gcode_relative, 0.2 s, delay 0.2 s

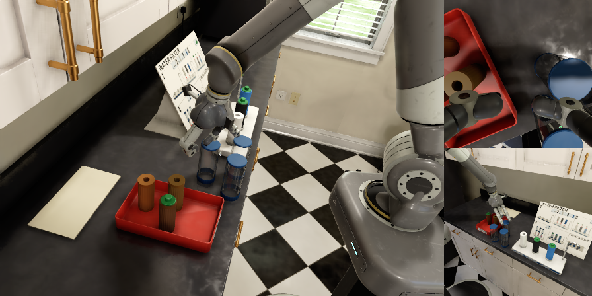R 470 -259 1083, 13 -12 -98, -67 -74 0, 29, tips 0 -28 158, 30 124 157, 0 25 160, -30 124 157. Camera 518 470 1640, -12 -79 -60, -99 4 14

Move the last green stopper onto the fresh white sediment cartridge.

G91 G1 X19.5 Y40.6 Z-3.7 A0.5 B0.4 C-0.1 S29.1
